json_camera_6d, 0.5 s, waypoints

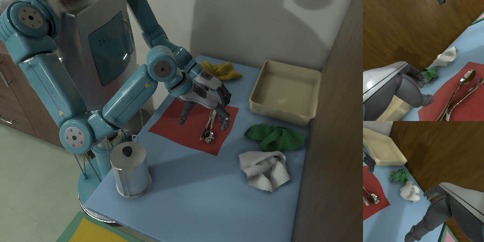R 59 4 784, 0 72 70, 99 8 -8, 96, tips 15 -12 123, 21 105 124, 4 106 125. L 139 -63 1062, 33 79 52, -80 -5 59, 31, tips 15 -24 125, 21 -69 125, 4 -70 125. Base. Camera 1582, 0 -72 -70
{"right": {"position": [0.059, 0.004, 0.784], "rotation": [0.107, -0.693, 0.713, 0.994, 0.075, -0.076], "gripper": 0.096, "thumb": [0.015, -0.012, 0.123], "index": [0.021, 0.105, 0.124], "middle": [0.004, 0.106, 0.125]}, "left": {"position": [0.139, -0.063, 1.062], "rotation": [-0.492, 0.612, -0.619, -0.805, -0.049, 0.592], "gripper": 0.031, "thumb": [0.015, -0.024, 0.125], "index": [0.021, -0.069, 0.125], "middle": [0.004, -0.070, 0.125]}, "base": [0.000, 0.000, 0.000]}

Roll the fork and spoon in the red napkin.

{"right": {"position": [0.066, 0.009, 0.803], "rotation": [0.116, -0.692, 0.712, 0.993, 0.081, -0.082], "gripper": 0.089, "thumb": [0.015, -0.001, 0.126], "index": [0.021, 0.098, 0.127], "middle": [0.004, 0.103, 0.126]}, "left": {"position": [0.146, -0.066, 1.066], "rotation": [-0.507, 0.602, -0.617, -0.812, -0.095, 0.576], "gripper": 0.031, "thumb": [0.015, -0.025, 0.125], "index": [0.021, -0.069, 0.125], "middle": [0.004, -0.070, 0.125]}, "base": [0.000, 0.000, 0.000]}
